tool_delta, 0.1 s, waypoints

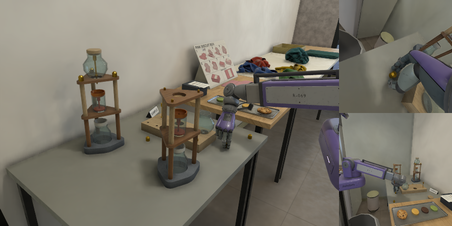R 265 568 989, 0 100 0, -36 0 -93, 29, tips 15 26 122, 24 69 123, 6 69 123, -8 32 78, -18 32 71. Base. Camera 587, 1 40 92, 100 -2 0

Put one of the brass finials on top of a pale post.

R500500500500500500490t500506500i500495500m500495500r500499499l500500500 B500500500
